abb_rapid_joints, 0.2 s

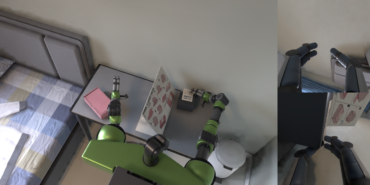R joints 5 52 40 43 -78 -98, 795 -65 89, 15 98 -12, -26 16 95, 0, tips 0 -8 146, 12 9 147, -12 7 147. L joints 26 -1 139 0 -69 -7, 560 437 266, 89 33 32, 25 23 -94, 34, tips 0 26 145, 12 -25 147, -12 -25 146. Torso joints 417. Base. Camera -308 -77 1633, 51 20 -84, 39 -92 1
T_ROB_R: MoveAbsJ [4.6,52.2,40.1,43.3,-78.4,-97.8], vmax, fine, tool0;
T_ROB_R: g_MoveTo 0.0;
T_ROB_R: Set_thumb [0.0,-8.3,145.7];
T_ROB_R: Set_index [11.5,8.8,147.3];
T_ROB_R: Set_middle [-11.5,7.4,146.7];
T_ROB_L: MoveAbsJ [25.6,-0.8,138.8,-0.2,-68.9,-7.4], vmax, fine, tool0;
T_ROB_L: g_MoveTo 34.1;
T_ROB_L: Set_thumb [0.0,26.2,145.3];
T_ROB_L: Set_index [11.5,-24.7,146.7];
T_ROB_L: Set_middle [-11.5,-25.2,146.5];
Set_torso [416.9];
Set_base [0.0,0.0,0.0];

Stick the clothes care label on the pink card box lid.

T_ROB_R: MoveAbsJ [4.5,52.0,40.9,43.2,-78.8,-97.4], vmax, fine, tool0;
T_ROB_R: Set_thumb [0.0,0.1,140.7];
T_ROB_R: Set_index [11.5,0.8,143.3];
T_ROB_R: Set_middle [-11.5,1.1,143.8];
T_ROB_L: g_MoveTo 33.9;
T_ROB_L: Set_thumb [0.0,25.9,145.3];
T_ROB_L: Set_index [11.5,-24.8,146.6];
T_ROB_L: Set_middle [-11.5,-25.6,146.4];
